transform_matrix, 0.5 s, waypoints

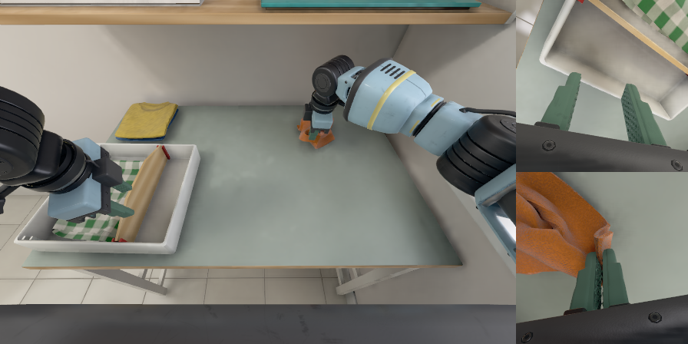R 681 -175 853, 16 -2 -99, -98 9 -16, 4. L 387 256 950, 21 -1 -98, 92 34 20, 43. Base. Head 0 52. Camera 199 0 1277, 61 0 -79, 0 -100 0
right matrix: -0.091 -0.982 0.164 0.681 -0.996 0.089 -0.019 -0.175 0.004 -0.165 -0.986 0.853; gripper: 0.004
left matrix: -0.329 0.920 0.213 0.387 0.941 0.339 -0.014 0.256 -0.085 0.196 -0.977 0.950; gripper: 0.043
base: 0.000 0.000 0.000
head: 0.000 0.909

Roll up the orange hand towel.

right matrix: -0.007 -0.926 0.378 0.617 -1.000 0.004 -0.007 -0.112 0.005 -0.378 -0.926 0.918; gripper: 0.000
left matrix: -0.266 0.922 0.281 0.415 0.852 0.361 -0.379 0.238 -0.451 0.139 -0.882 0.982
